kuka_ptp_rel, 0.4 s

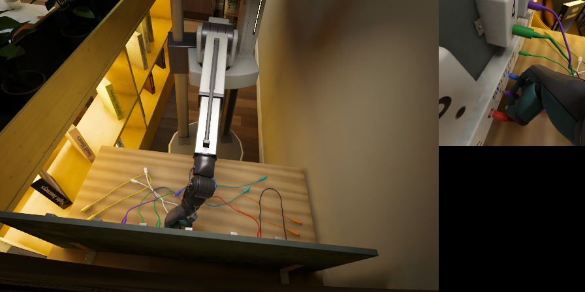R joints 10 78 206 -29 -57 118, 807 -202 51, 54 12 -83, -20 -94 -27, 0, tips 17 36 105, 19 56 103, 7 33 70, -8 29 64, -17 31 56. Torso joints 705. Base. Camera 1011 -161 899, -57 15 -81, 12 99 9

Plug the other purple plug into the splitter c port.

PTP_REL {A1 0.01, A2 0.05, A3 3.2, A4 0.01, A5 -0.04, A6 -0.04}
GRIP(0.3)
